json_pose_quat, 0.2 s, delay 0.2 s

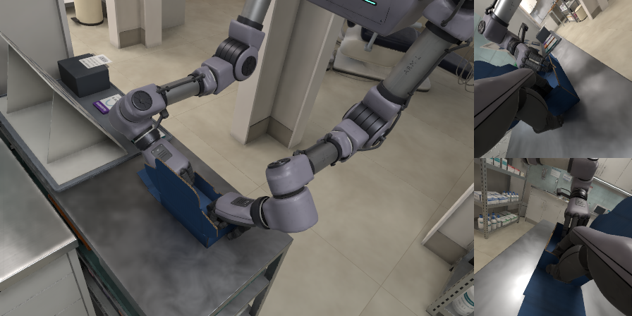R 415 -81 24, -27 22 -94, -1 97 23, 0, tips 15 41 123, 21 53 125, 5 53 125, -12 43 55, -28 40 50. L 431 79 23, 20 -14 -97, -6 99 -15, 32, tips 15 -23 124, 23 -70 125, 5 -70 125, -11 -39 63, -27 -37 59. Base. Camera 815 371 697, -58 -45 -68, -71 69 15
{"right": {"position": [0.415, -0.081, 0.024], "rotation": [0.133, 0.019, -0.985, -0.112], "gripper": 0.000, "thumb": [0.015, 0.041, 0.123], "index": [0.021, 0.053, 0.125], "middle": [0.005, 0.053, 0.125], "ring": [-0.012, 0.043, 0.055], "little": [-0.028, 0.040, 0.050]}, "left": {"position": [0.431, 0.079, 0.023], "rotation": [0.097, -0.037, 0.992, -0.073], "gripper": 0.032, "thumb": [0.015, -0.023, 0.124], "index": [0.023, -0.070, 0.125], "middle": [0.005, -0.070, 0.125], "ring": [-0.011, -0.039, 0.063], "little": [-0.027, -0.037, 0.059]}, "base": [0.000, 0.000, 0.000]}

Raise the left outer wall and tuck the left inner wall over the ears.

{"right": {"position": [0.415, -0.081, 0.023], "thumb": [0.019, 0.066, 0.111], "index": [0.020, 0.035, 0.116], "middle": [0.005, 0.041, 0.118], "little": [-0.028, 0.040, 0.051]}, "left": {"position": [0.429, 0.078, 0.021], "rotation": [0.088, -0.036, 0.993, -0.071], "gripper": 0.024, "thumb": [0.015, -0.028, 0.124], "index": [0.023, -0.066, 0.125], "middle": [0.005, -0.066, 0.125], "ring": [-0.011, -0.040, 0.068]}}
